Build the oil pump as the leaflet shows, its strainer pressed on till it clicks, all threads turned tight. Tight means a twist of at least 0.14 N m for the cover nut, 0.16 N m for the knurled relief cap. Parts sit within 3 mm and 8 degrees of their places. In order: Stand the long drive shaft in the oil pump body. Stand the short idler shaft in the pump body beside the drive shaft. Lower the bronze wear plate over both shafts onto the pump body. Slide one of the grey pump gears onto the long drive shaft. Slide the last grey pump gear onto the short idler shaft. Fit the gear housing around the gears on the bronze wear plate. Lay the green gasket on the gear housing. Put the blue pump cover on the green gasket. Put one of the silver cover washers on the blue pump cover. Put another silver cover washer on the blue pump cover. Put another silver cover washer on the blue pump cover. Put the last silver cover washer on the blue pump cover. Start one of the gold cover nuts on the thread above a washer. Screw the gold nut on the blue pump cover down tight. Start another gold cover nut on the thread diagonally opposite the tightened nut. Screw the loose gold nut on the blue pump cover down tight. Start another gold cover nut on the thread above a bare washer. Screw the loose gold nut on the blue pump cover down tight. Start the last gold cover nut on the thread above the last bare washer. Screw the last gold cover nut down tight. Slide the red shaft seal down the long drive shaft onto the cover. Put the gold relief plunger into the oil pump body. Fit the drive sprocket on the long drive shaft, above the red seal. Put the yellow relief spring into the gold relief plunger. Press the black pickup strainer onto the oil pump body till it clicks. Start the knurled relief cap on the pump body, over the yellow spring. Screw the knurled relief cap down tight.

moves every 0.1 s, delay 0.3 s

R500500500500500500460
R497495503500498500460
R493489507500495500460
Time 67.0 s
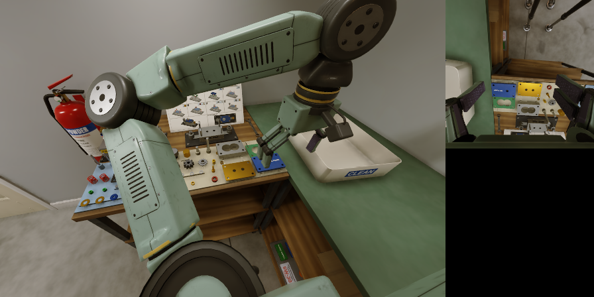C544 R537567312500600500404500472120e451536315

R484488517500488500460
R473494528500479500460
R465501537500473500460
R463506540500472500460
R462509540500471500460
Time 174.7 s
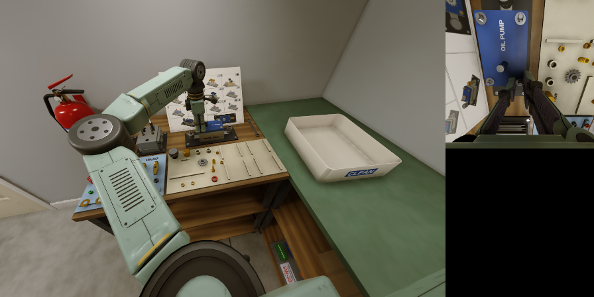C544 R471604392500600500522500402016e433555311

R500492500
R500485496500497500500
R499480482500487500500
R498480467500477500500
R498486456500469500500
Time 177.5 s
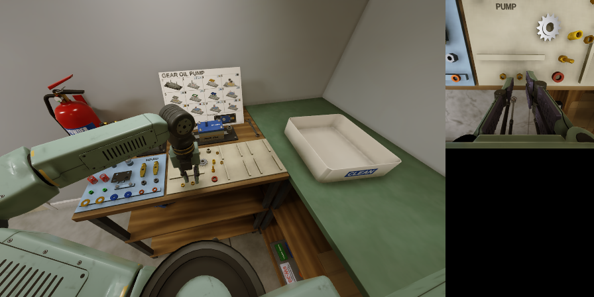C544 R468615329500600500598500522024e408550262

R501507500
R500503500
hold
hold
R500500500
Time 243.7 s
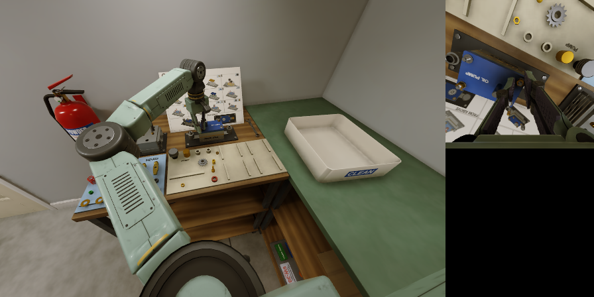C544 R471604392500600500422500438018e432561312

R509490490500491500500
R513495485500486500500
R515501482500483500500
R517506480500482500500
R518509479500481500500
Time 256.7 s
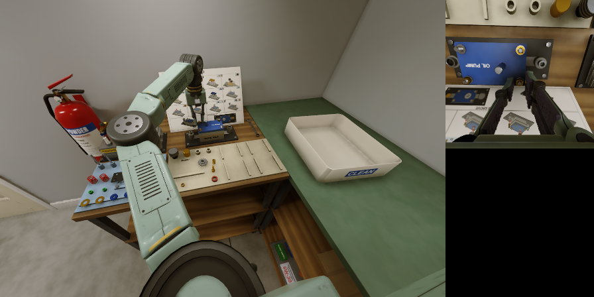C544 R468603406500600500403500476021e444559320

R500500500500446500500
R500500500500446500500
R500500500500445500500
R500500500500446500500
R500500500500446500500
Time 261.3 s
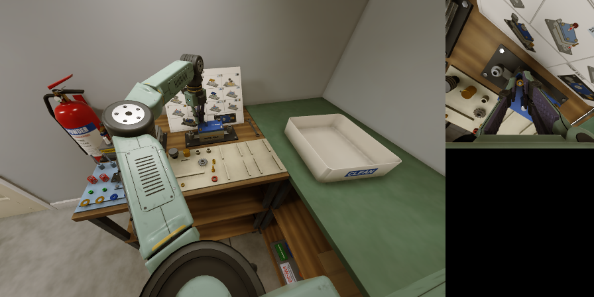C544 R467604406499600500570501571011e446552319

R501500500500554500500
R501500500500554500500
R501500500500554500500
R501500500500555500500
R501500500500554500500
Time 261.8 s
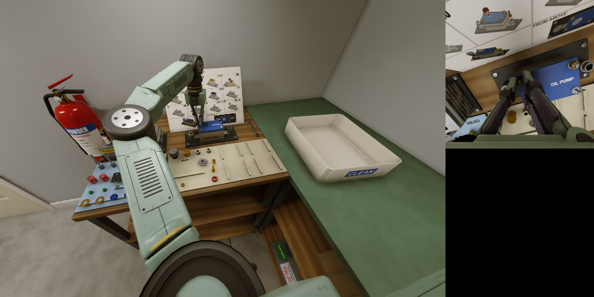C544 R467604406500600500598501478011e445554319

R500500500499555500500
R500500500499553500500
R500500500500554500500
R500500499500555500500
R500500499500555500500
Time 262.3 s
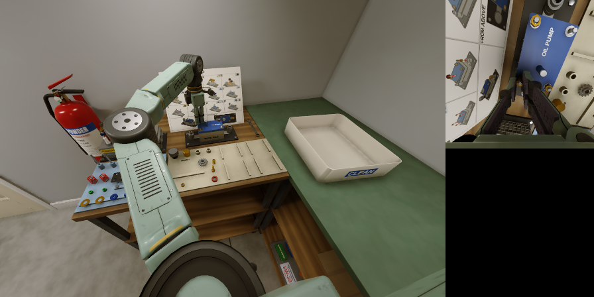C544 R468604406500600500534500406011e444556320

R500500500500554500500
R500500500500553500500
R500500500500554500500
R500500500500554500500
R500500500499550500500
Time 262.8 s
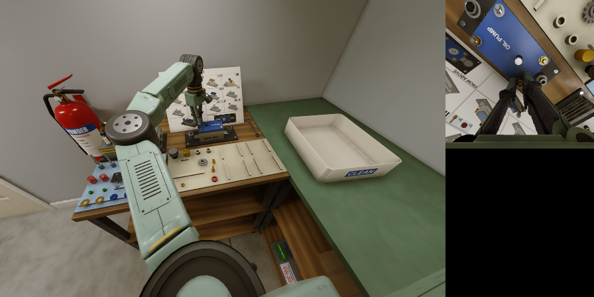C544 R468604406500600500439500421011e444558320

R500500500499533500500
R500500500500513500500
hold
hold
R500500500500500500510
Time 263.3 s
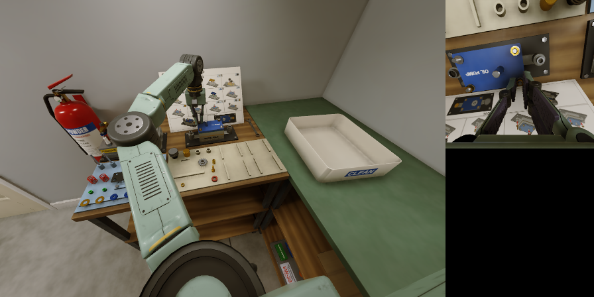C544 R468604406500600500400500496011e444559321

hold
hold
hold
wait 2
R500500500
hold
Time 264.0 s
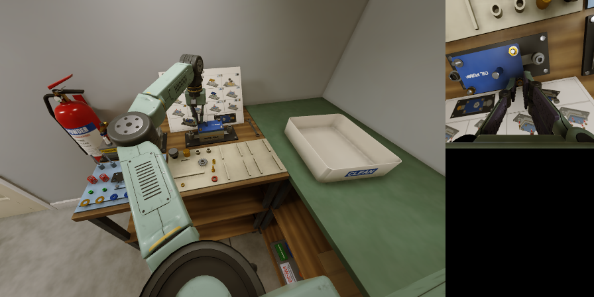C544 R468604406500600500400500498013e444559321

R500500500500496500500
R500500500500477500500
R500500500500457500500
R500500500500448500500
R500500500500447500500
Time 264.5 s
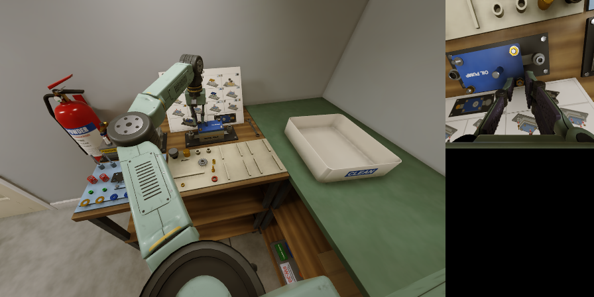C544 R468604406500600500400500496021e444559321

R500500500500445500500
R500500500500446500500
R500500500500446500500
R500500500500445500500
R499499500500446500500
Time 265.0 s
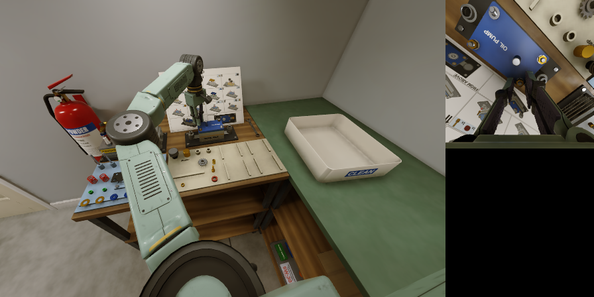C544 R468604406500600500442500419021e444558320

R499500500500447500500
R500500500500446500500
R501500500500446500500
R500500500500446500500
R500500500500445500500
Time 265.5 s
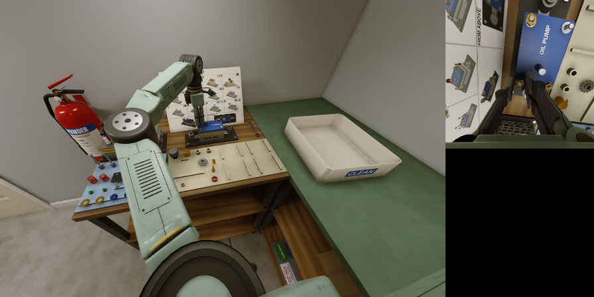C544 R467604406500600500546500411021e444556320

R500500500500446500500
R500500500500446500500
R500500500500446500500
R500500500500446500500
R500500500500446500500
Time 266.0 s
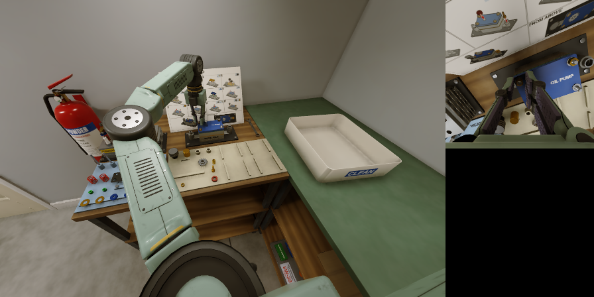C544 R468604406500600500600500492021e445554319

R500500500500446500500
R500499500500446500500
R500500500500445500500
R500500500500447500500
R500500500500446500500
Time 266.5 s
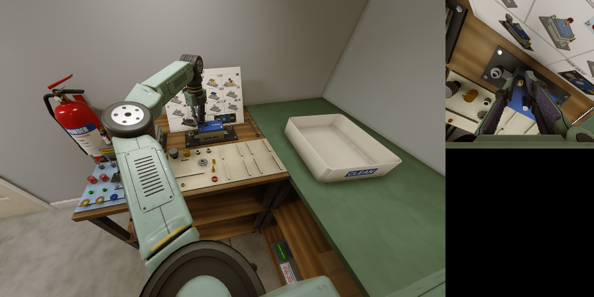C544 R468604406500600500560500580021e445552319

R500500500500445500500
R500500500500450500500
R500500500500468500500
R500500500500488500500
R500500500
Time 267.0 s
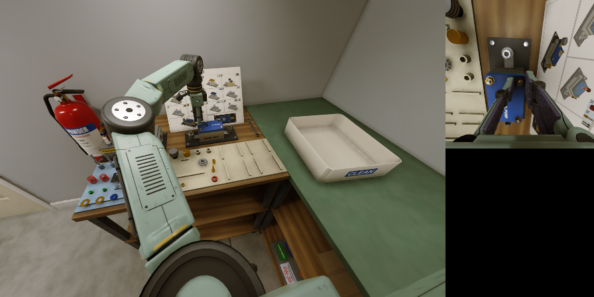C544 R467604406500600500465500594021e446549318

hold
R500500500500501500486
hold
R500500500
hold
hold
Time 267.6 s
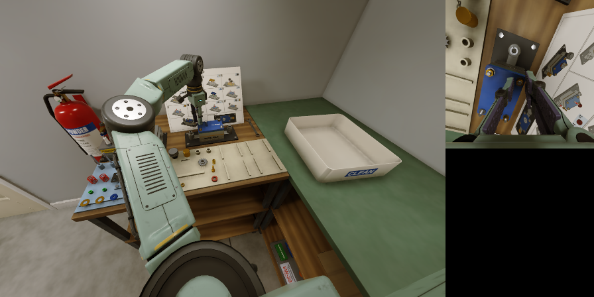C544 R468604406500600500448500585021e447548318

hold
hold
hold
hold
hold
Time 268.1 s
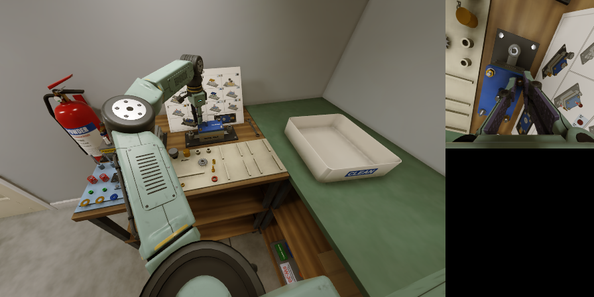C544 R468604406500600500449500586012e447548318

R500499500500503500500
R500499500500522500500
R500500500500543500500
R500500501500553500500
R500500501500554500500
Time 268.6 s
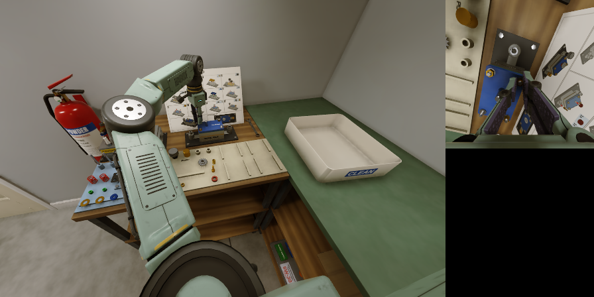C544 R468604406500600500450500587011e447548318

R500500501500554500500
R500500501500553500500
R500500501500555500500
R500500501500554500500
R500500500500555500500
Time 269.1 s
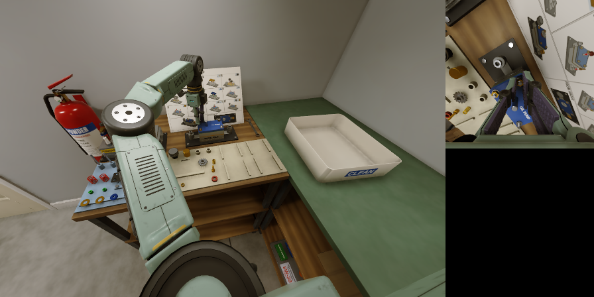C544 R468604406500600500537500593011e446551319

R501500500500553500500
R501500500500553500500
R501500500500555499500
R501500500500555499500
R501500500500555500500
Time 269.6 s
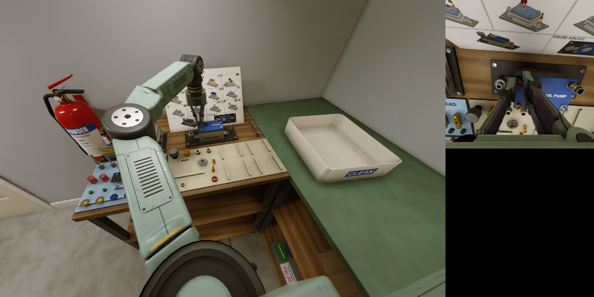C544 R467604406499600500598501519011e445554319

R501500500500554500500
R501500500499555500500
R500500500499555500500
R500500500500554500500
R500500500500554500500
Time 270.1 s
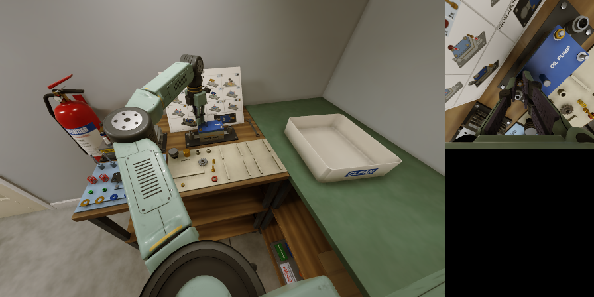C544 R468604406500600501569501427011e444556319

R500500499500553500500
R500500500499553500500
R500500500499554500500
R500500500500555500500
R500500500500554500500
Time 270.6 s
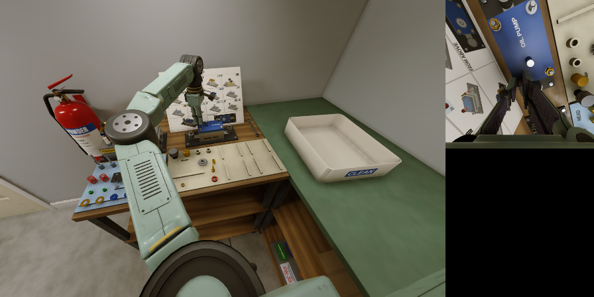C544 R468604406500600501484500401011e444558320

R500500500500554500500
R500500500500550500500
R500500500500532500500
R500500500500511500500
R500499500500502500500
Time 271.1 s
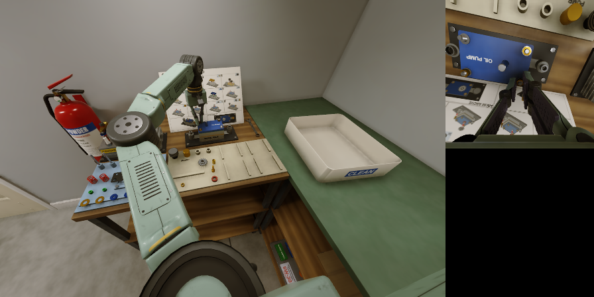C544 R468604406500600500405500470011e444559320

hold
R500499500500500500510
hold
hold
hold
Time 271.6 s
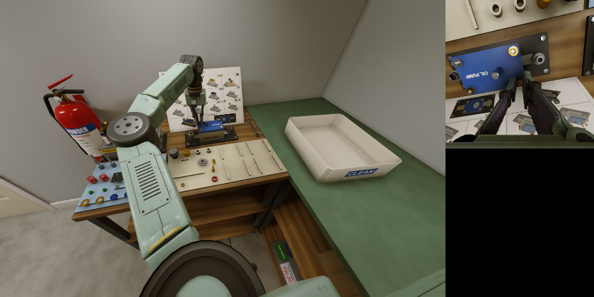C544 R468604406500600500400500498011e444560320

R500501500500496500500
R500501500500479500500
R500500500500460500500
R500500500500450500500
R500500500500448500500
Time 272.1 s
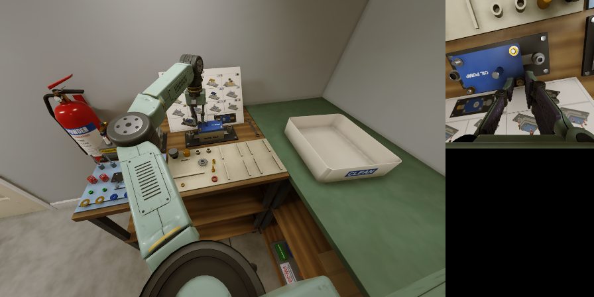C544 R468604406500600500400500496021e444560320

R499500500500449500500
R499500500500449500500
R500500500500449500500
R500500500500449500500
R500500500500448500500
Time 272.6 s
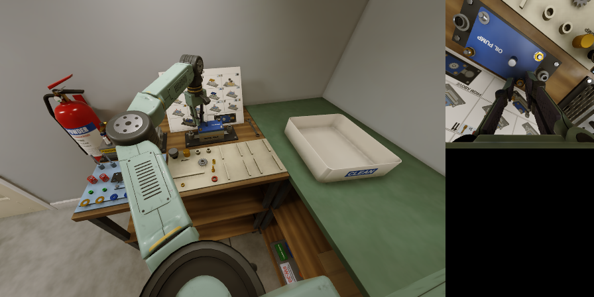C544 R468604406500600500430500428021e444558320

R500500500500450500500
R500500500500449500500
R500500500500448500500
R500500500500448500500
R500500500500449500500
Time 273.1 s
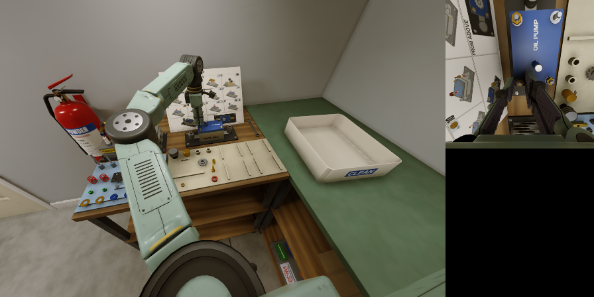C544 R467604406500600500526500404021e444557320

R500500500500449500500
R500499500500448500500
R500499500500448500500
R500500500500448500500
R500501500500449500500
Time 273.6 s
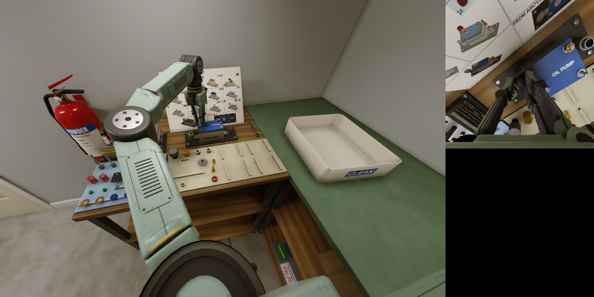C544 R468604406500600500594500465021e445555320

R500500500500448500500
R500500500500449500500
R500499500500453501500
R500500500500470501500
hold
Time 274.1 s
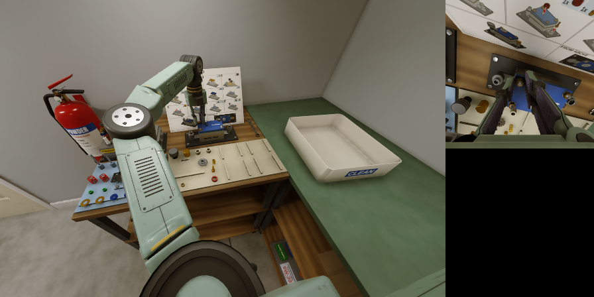C544 R467604406500600500582500557021e445553319

hold
hold
R500500500500500500486
hold
hold
hold
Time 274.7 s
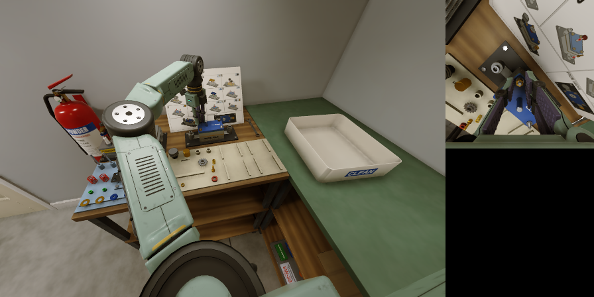C544 R467604406499600500548500588021e446551319

hold
hold
hold
hold
hold
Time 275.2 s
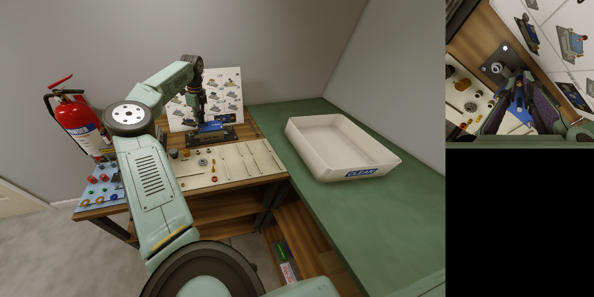C544 R467604406499600500548500588013e446551319

hold
R500499500500511500500
R500500500500531500500
R500500500500546499500
R500500500500549499500
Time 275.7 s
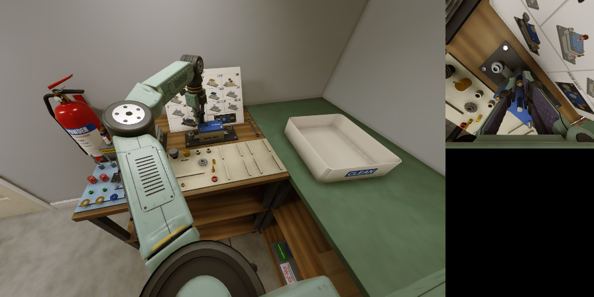C544 R467604406499600500548501588011e446552319

R501500500500549500500
R501500500500550500500
R501500500500550499500
R500500500500551499500
R501500500500550500500
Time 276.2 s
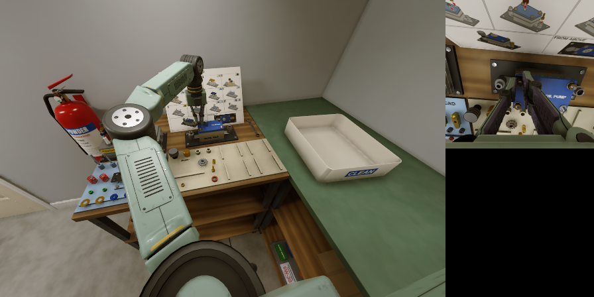C544 R467604406499600500598501521011e445553319

R501500500500550500500
R501500500500550500500
R500500500499551500500
R500500500499550500500
R500500500500549499500
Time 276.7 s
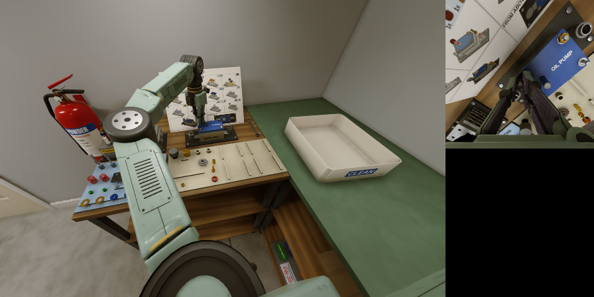C544 R468604406500600501575501433011e444556319

R500500499500550499500
R500500499499551500500
R500500500499551500500
R500500500500551500500
R500500499500541500500
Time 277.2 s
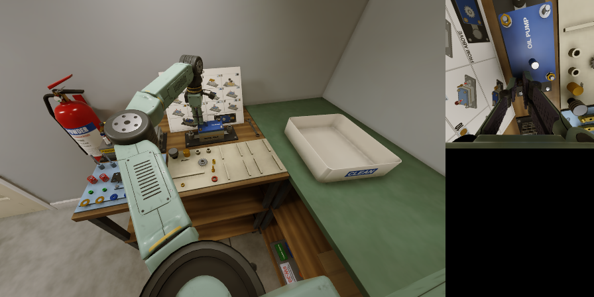C544 R468604406500600501501501400011e444558320

R500500499500521500500
hold
hold
R499500500500501500512
hold
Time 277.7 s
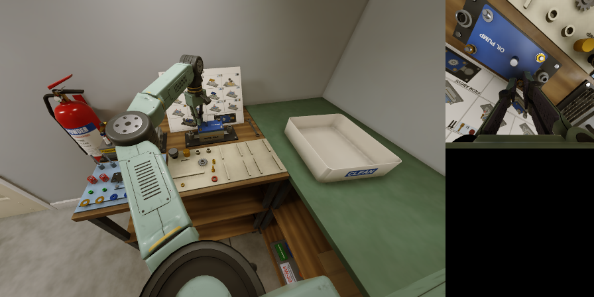C544 R468604406500600500434500425011e444559320

hold
hold
R500500500
hold
R501499500
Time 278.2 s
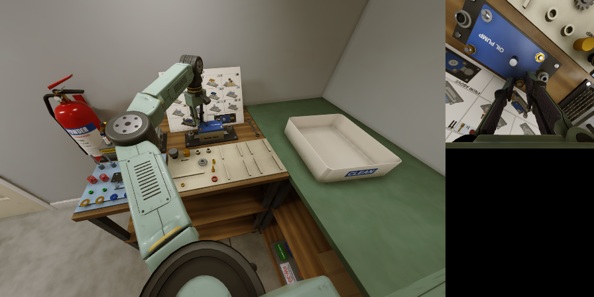C544 R467604406500600500434500425024e444559320

R500493499
R499485496500497500500
R498481484500485500500
R497480470500472500500
R495486460500464500500
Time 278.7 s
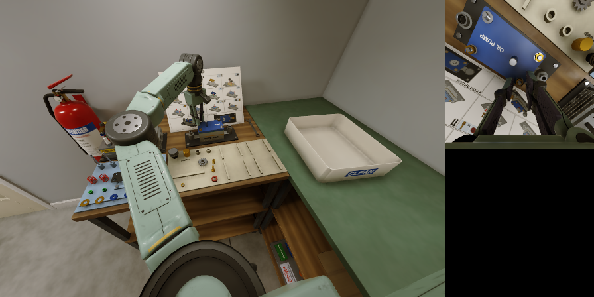C544 R468602406500600500434500425023e444558320

R494492454499459500500
R494498451499456499500
R495501452499456499500
R495504452499455500500
R495505453499456500500
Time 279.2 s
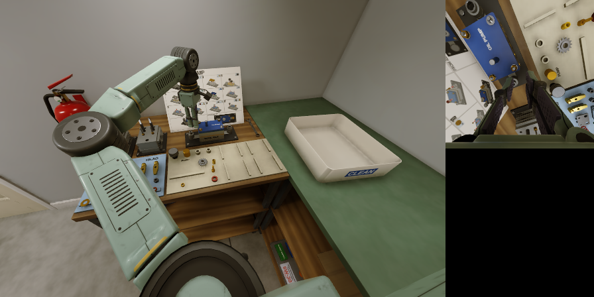C544 R465595387499600501487501401023e432552308

R495507453499457499500
R495509452499456499500e479500460
R495510452499456499500e481503461
R494512453499456499500e484500459
R494514452499456500500e484507459
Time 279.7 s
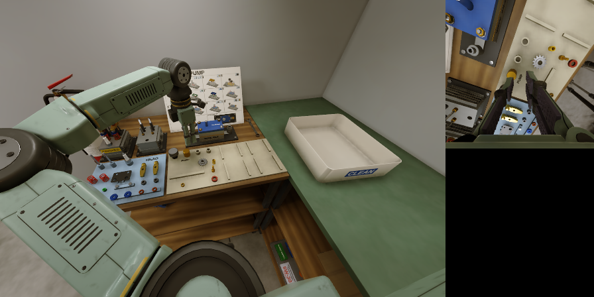C544 R463598361500600501564501423024e418546286

R495516453500457500500e486508459
R495521456499460499500
R496523461499465499500
R498521475499478500500
R499517488499489500500
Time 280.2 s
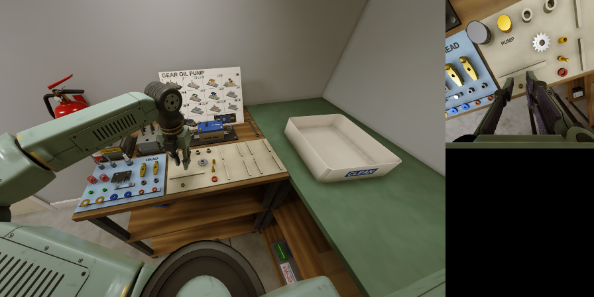C544 R460605336499600501600501493023e409548264

R499510497
R500504499500499500500
hold
R500500500
hold
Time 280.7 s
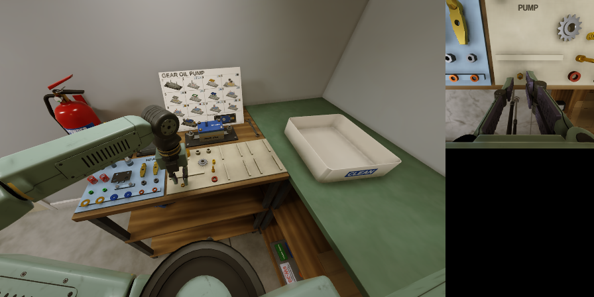C544 R459614327500600500598500521023e407549252

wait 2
R500504500
R500508501
R500513501
R500516500
R500513499
